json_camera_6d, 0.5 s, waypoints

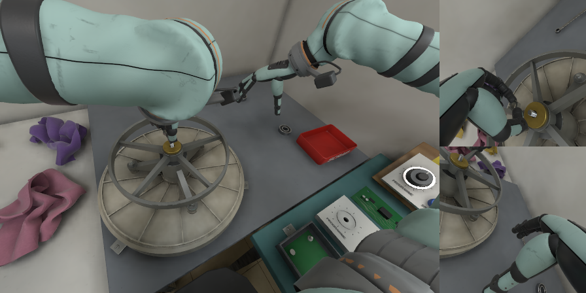R 95 -104 420, -10 65 76, -89 -40 22, 81, tips 13 -10 103, 20 89 104, 5 90 105. L -108 -23 341, -10 65 75, 62 64 -46, 4, tips 15 -27 91, 16 -48 92, 6 -38 53. Base. Head -30 38. Camera 434, 11 -65 -75
{"right": {"position": [0.095, -0.104, 0.420], "rotation": [-0.440, 0.653, -0.617, -0.892, -0.396, 0.217], "gripper": 0.081, "thumb": [0.013, -0.010, 0.103], "index": [0.020, 0.089, 0.104], "middle": [0.005, 0.090, 0.105]}, "left": {"position": [-0.108, -0.023, 0.341], "rotation": [0.780, -0.417, 0.466, 0.617, 0.637, -0.462], "gripper": 0.004, "thumb": [0.015, -0.027, 0.091], "index": [0.016, -0.048, 0.092], "middle": [0.006, -0.038, 0.053]}, "base": [0.000, 0.000, 0.000], "head": [-0.517, 0.666]}

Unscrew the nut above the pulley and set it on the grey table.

{"right": {"position": [0.093, -0.104, 0.420], "rotation": [-0.440, 0.653, -0.616, -0.892, -0.395, 0.218], "gripper": 0.081, "thumb": [0.013, -0.010, 0.103], "index": [0.020, 0.089, 0.104], "middle": [0.005, 0.090, 0.105]}, "left": {"position": [-0.186, -0.059, 0.353], "rotation": [0.993, 0.025, 0.113, 0.055, 0.760, -0.647], "gripper": 0.000, "thumb": [0.016, -0.034, 0.088], "index": [0.016, -0.041, 0.088], "middle": [0.006, -0.038, 0.053]}, "base": [0.000, 0.000, 0.000], "head": [-0.519, 0.665]}
